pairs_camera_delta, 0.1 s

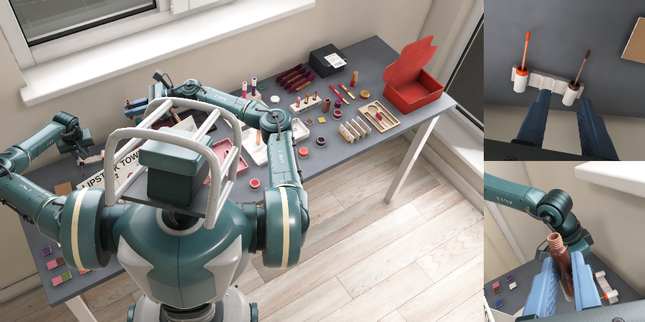R -344 -156 1404, -96 25 15, -11 -79 60, 16. L -553 -25 1588, -8 43 90, -93 29 -22, 29. Base. Camera 1366, 2 -60 -80

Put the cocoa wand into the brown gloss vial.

R: position x=+0 y=+0 z=+0 grip=-15 | L: position x=-21 y=+2 z=+23 rotation rx=+1.0 ry=+0.4 rz=+3.5 | base forward=+0 left=+0 turn_left=+0.0
